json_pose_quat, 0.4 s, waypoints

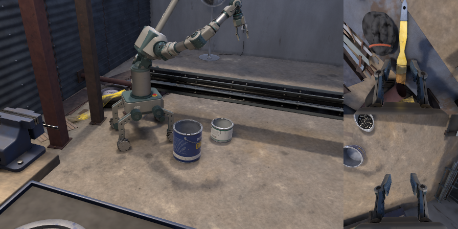R 576 -573 980, 26 -22 -94, 75 -57 34, 46. L 282 695 244, 12 11 -99, -4 -99 -11, 46. Base. Camera -547 -2298 1485, 30 83 -48, 94 -33 1
{"right": {"position": [0.576, -0.573, 0.980], "rotation": [0.159, 0.882, 0.438, 0.070], "gripper": 0.046}, "left": {"position": [0.282, 0.695, 0.244], "rotation": [0.056, -0.996, 0.025, -0.061], "gripper": 0.046}, "base": [0.000, 0.000, 0.000]}

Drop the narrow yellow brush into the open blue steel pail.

{"right": {"position": [0.575, -0.573, 0.980]}, "left": {"position": [0.282, 0.695, 0.233]}}
